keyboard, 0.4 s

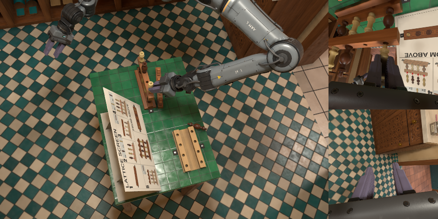R -410 1182 749, -52 67 -53, -67 -71 -23, 38. L 48 1173 588, -68 71 18, -26 0 -97, 13. Base. Camera 2156, 8 92 38, 100 -8 0

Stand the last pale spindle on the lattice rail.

L> f11 x13
